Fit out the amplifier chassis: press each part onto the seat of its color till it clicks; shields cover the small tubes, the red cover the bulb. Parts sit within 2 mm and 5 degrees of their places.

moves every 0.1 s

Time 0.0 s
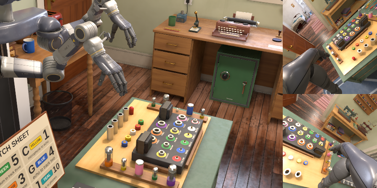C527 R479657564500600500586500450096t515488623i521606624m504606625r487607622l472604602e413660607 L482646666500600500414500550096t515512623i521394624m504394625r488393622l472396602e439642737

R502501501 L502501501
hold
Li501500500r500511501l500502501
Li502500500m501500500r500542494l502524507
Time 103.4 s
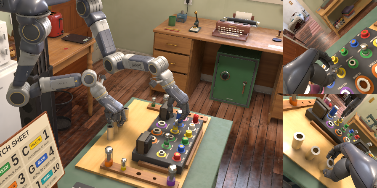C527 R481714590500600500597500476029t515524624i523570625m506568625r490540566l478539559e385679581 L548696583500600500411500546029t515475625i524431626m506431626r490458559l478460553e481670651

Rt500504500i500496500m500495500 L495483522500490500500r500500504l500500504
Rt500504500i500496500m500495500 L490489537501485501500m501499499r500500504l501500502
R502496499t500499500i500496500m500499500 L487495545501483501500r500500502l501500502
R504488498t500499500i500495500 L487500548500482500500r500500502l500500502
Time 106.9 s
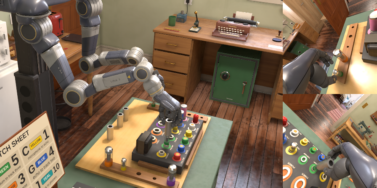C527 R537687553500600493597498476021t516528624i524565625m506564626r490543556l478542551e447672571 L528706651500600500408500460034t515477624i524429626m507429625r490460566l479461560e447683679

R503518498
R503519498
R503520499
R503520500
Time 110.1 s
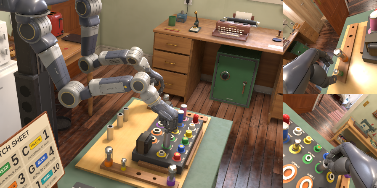C527 R537697553504600500597496476000t517555617i525550623m505544619r490540566l478539559e443674571 L527705651500600500408500460034t515477624i524429626m507429625r490460566l479461560e447683679

Rt496480506i502511506
Rt496480505i502513505
Rt496481505i503516505m500514508
Rt495482504i503518504m500515508
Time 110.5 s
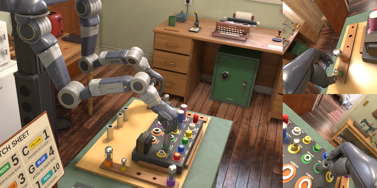C527 R537697553504600500597496475000t516551616i524549625m505541617r490540566l478539559e444674571 L527705651500600500408500460034t515477624i524429626m507429625r490460566l479461560e447683679

R497525500i503520505
R497526499t495483504i503523504
Rt495483504i504527504
Rt494483504i503529504
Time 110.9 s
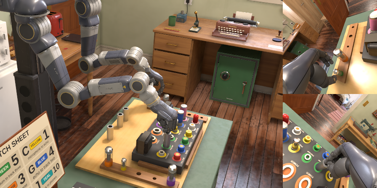C527 R536697553504600500597496476000t516549615i524550626m505540616r490540566l478539559e443674571 L527705651500600500408500460034t515477624i524429626m507429625r490460566l479461560e447683679

Rt495484504i502531504m499518510
Rt495486504i502529504
R501523499i501529504 L504506498
R503517498t497493503i501525503m500507503 L504510498
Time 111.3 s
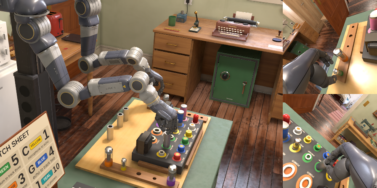C527 R536696553504600500597497476002t512536619i522552626m504555625r490540566l478539559e443674571 L527706651500600500408500460034t515477624i524429626m507429625r490460566l479461560e447683679

R504508498t500492502i499530500m500509501 L503515497t500495500i499506500m500505500
R505498497t501494503i499528500m500510501 L502521498
R500490493500501502500t502492502i498526497m502511500 L502522498t500495500i500506500m500505500
R489483486500502500500t502491502i501506498m502509500 L500516499t500495500i500506500m500505500
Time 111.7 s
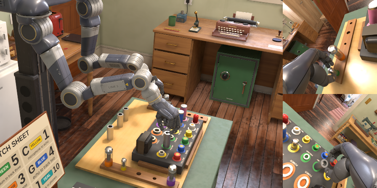C527 R535693551500600500597500475032t513527622i520581625m505567626r490540566l478539559e445674570 L528714650500600500408500460023t515472624i524435626m507434625r490460566l479461560e445684680

R477486478499503500500i503495500 L499509500t500496500i500506500m500505500
R469495472500503500500t501496501i504491502 L499505500t500496500i500506500m500505500
R466503468500504500500i502493501 L501504500t500498500i500506500m500505500
R467509466500504501500t501501501i501496500 L502505499t500501500i500506500m500499500
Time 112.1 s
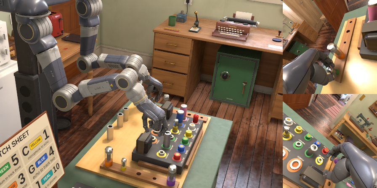C527 R520690539501600500595499470036t514521624i524573627m506572626r490540566l478539559e438677569 L527715651500600500408500460015t515470625i524442626m507439626r490460566l479461560e444683681

R469513466500503501500i500498499m500499499 L502500499t500496499i500502499m500501499
R469515468500503501500i499498499 L502492499t501489497i499503498m499503498r500500498l500499498
R471517471500503500500 L502478498500502500500t501484496i499505498m499507498r500500497l501500497
R476518476500503500500 L502463497500504500500t501489497i499505498m500505498l501500497
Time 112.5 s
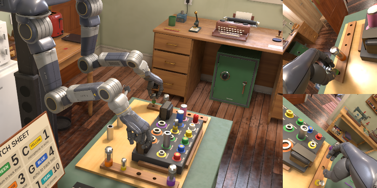C527 R507696527500600500594500466033t514522624i524571625m506571625r490540566l478539559e429680570 L527709650500600500408500461013t515468624i524442626m506438625r490460564l479461558e445683680

R484517483 L504457488500508500500m500506498r500500497l501500497
R492515490500502501500 L507459475500512501500r500500497
R499511495 L510467463500514501500l500500498
R502506497 L511475456500514500500r500500497l500500498
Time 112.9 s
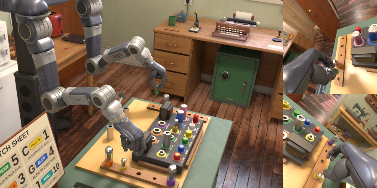C527 R502701522500600500593500463033t514522624i523571625m506571625r490540566l478539559e426681571 L529691640500600500403500477013t515468624i524443625m506438625r490460561l479461555e456683673

L512482451500514500500l500500498
L512487448500514500500r500499497l500499498
L512492448500514500500
L512496447500514500500t501488496i498505498m500507497r500499498l500499498
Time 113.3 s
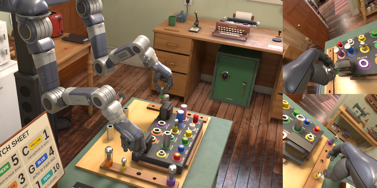C527 R502701522500600500593500463033t514522624i523571625m506571625r490540566l478539559e426681571 L534683615499600501400499501013t515468624i524443625m506438625r490459558l478460553e468679662

L512499446499514500500t501487496i498506498r500499498
L513502446499514500500t501486496m500508497l500499499
L513505446500515499500r500499499l500499499
L513508447500514499500r499498499
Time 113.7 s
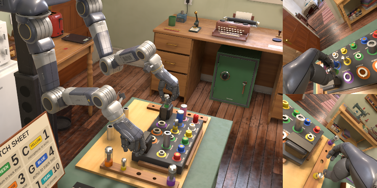C527 R502701522500600500593500463033t514522624i523571625m506571625r490540566l478539559e426681571 L538684594500600501402499520013t515468624i523442625m506438625r490458556l478459551e476673652

L512513447499514500500
L512518448499514500500
L512524455499514499500
L510529465499512499500
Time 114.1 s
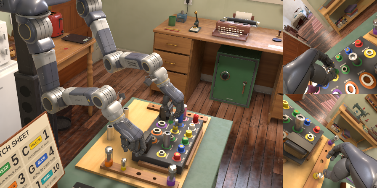C527 R502701522500600500593500463033t514522624i523571625m506571625r490540566l478539559e426681571 L542690573500600501409499541013t515468624i523442625m507438625r490457556l478458551e482666644

L507529478499509500500
L505523490499505500500
L504515497
Lt500489497i499505498m499507497
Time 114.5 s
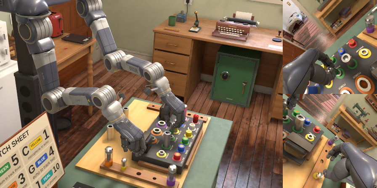C527 R502701522500600500593500463033t514522624i523571625m506571625r490540566l478539559e426681571 L543699567500600500413499549013t515468624i523442625m507438625r490457556l478458551e483664642

Lt500491498m499506498
Li499504499
Lt500490497
L503505498502500499500
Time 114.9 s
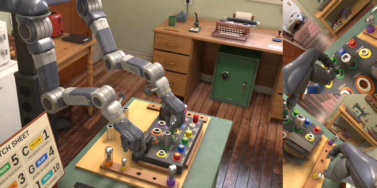C527 R502701522500600500593500463033t514522624i523571625m506571625r490540566l478539559e426681571 L543700567500600500412500548013t515468624i523442626m506438625r490457556l478458551e482665643

L503507496505500498500
L503509495505500498500
L503511496
L503512498
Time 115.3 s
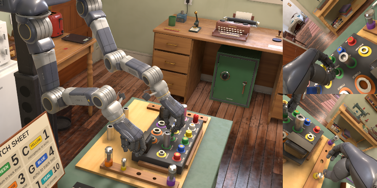C527 R502701522500600500593500463033t514522624i523571625m506571625r490540566l478539559e426681571 L543702566502600506412499548013t515468624i523442626m506438625r490457556l478458551e483663641

L503511499
R502502500 L503507498
hold
Lt500488497i499505498m500507497
Lt500487496i499506498
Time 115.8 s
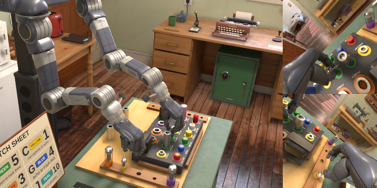C527 R501701522500600500593500463033t514522624i523571625m506571625r490540566l478539559e426681571 L543704566502600505412500548013t515468624i523443625m506439625r490457556l478458551e482663641

Lt500486496m500508497
L503507499t501477491i499510496m500511494r500500501l501500501
L502509500t503466484i497515493m500517491
L502512501t504465484i497515493
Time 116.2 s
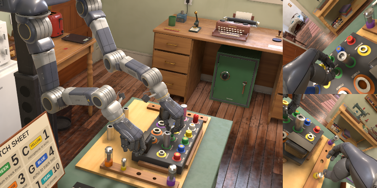C527 R501701522500600500593500463033t514522624i523571625m506571625r490540566l478539559e426681571 L543704566503600505412500548011t515467624i523444625m507439624r490457557l478458551e482664641

L502515501
L502518502r500500499l500500499
R503503499500500500500 L501521503i497514494
L502521502i497515494m497516493
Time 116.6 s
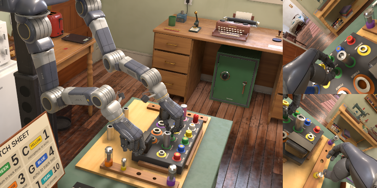C527 R501701522500600500593500463033t514522624i523571625m506571625r490540566l478539559e426681571 L542705567504600504413502548010t515467624i524445624m508439624r490457556l478458551e482664642

L502521502
hold
hold
hold
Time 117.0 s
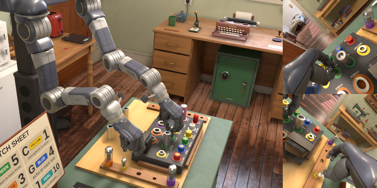C527 R501701522500600500593500463033t514522624i523571625m506571625r490540566l478539559e426681571 L542705566504600504413501549008t514466623i525447624m505439624r490457556l478458551e482664641

L504513502502500502500t505471487i496510495m500515494
L505507500t504475490i497508496m501513495
L505502499t503478492i497507497m501512496
L505498499t503479492i498506497m500511496
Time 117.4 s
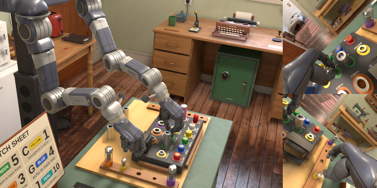C527 R502701522500600500593500463033t514522624i523571625m506571625r490540566l478539559e426681571 L542704566502600506413499549010t514467624i524446624m506438625r490457556l478458551e482664641

L505498499t503480493m499510496
Lt503481493i498507497
Lt502482494m500510496
Lt502483494i498507497
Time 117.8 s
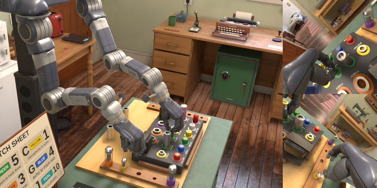C527 R501701522500600500593500463033t514522624i523571625m506571625r490540566l478539559e425681571 L542704566502600506413499549011t514467624i524445625m505438625r490457556l478458551e482664641

Lt501487496i499505498m500507497
L505500499t500495499i499502499m500502499
Lt500501500i500499500m500499500
L505501499t500502500i500498500m500498500
L505501499t500503500i500497500m500497500
L505495499t500503500i500496500m500496500
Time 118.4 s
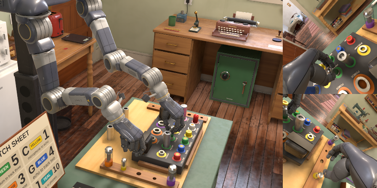C527 R501701522500600500593500463033t514522624i523571625m506571625r490540566l478539559e425681571 L543704566502600506413499549017t515471624i524442625m505436625r490457556l478458551e482664641

L503487499t500503499i500491500m500496500r500501502l500501502
L497479502500501500500t500511500i500483500m500489500r500501504l500501503
L490475507i500486500m501492500r500503505l501502506
L478479515499502501500t500507500r500501506l500500504
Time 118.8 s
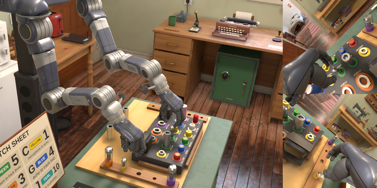C527 R502701522500600500593500463033t514522624i523571625m506571625r490540566l478539559e425681571 L540694568503600505413500549038t514480624i524427625m506426625r490459559l478460554e482665642

L467487522499503501500l500500502
L461496527500503501500r500500504l500500502
L459502528500503501500r500500502
L459507527499502501500r500500502
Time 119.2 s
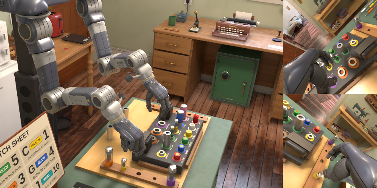C527 R501701522500600500593500463033t514522624i523571625m506571625r490540566l478539559e425681571 L523690580502600503415500553042t514482624i524425625m506425625r490460565l478460558e472675653

L460510527499502502500l501500501
L460512527500503502500l501500501
L460514526500503501500
L460517526499503501500l500501501
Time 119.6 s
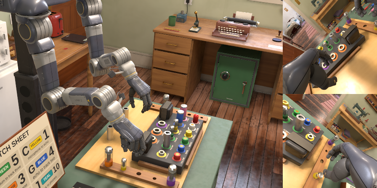C527 R501701522500600500593500463033t514522624i523571625m506571625r490540566l478539559e426681571 L507694591501600502417500556042t514482624i524425625m506425625r490460566l479460559e459682667

L462519525499503501500
L467519522
L474519518500502501500
L484517511
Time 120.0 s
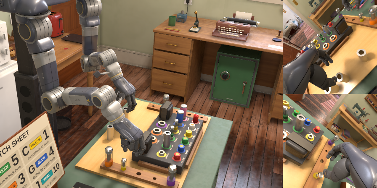C527 R501701522500600500593500463033t514522624i523571625m506571625r490540566l478539559e426681571 L489702602500600500419500559042t514482624i524425625m506425625r490460566l478461559e446683683

L493513505
L498508501
hold
L502503499500501500500
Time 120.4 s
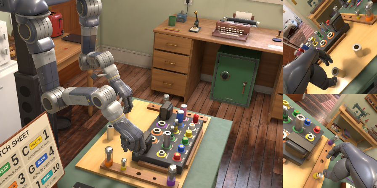C527 R502701522500600500593500463033t514522624i523571625m506571625r490540566l478539559e426681571 L487705604500600500419500559042t514482624i524425625m506425625r490460566l478461559e443683686

hold
hold
hold
hold
R500498500500505500500 L501506500
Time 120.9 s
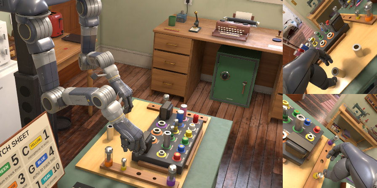C527 R501701522500600500593500463033t514522624i523571625m506571625r490540566l478539559e426681571 L487705604500600500420500560042t514482624i524425625m506425625r490460566l478461559e443683686

R497495500500510500500 L500511500
R492498501500512500500 L500517500
R488504502500514500500 L500521500t501497500i499503500m500504500
R489511501500516500500 L501517500t501496500i499504500m500505500
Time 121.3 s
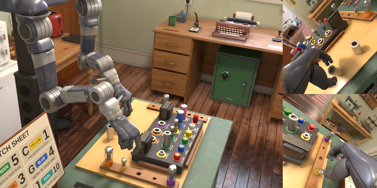C527 R498699522500600500586500450033t514522624i523571625m506571625r490540566l478539559e422682574 L486710604500600500420500560042t514482624i524425625m506425625r490460566l478461559e442683688

R492515500500516500500 L502512500
R497515500500512500500 L502508499t500497500i500503500m500505500
R500513500500509500500 Lt500497500i500503500m500505500
R502508499500505500500 L502503499m500505500
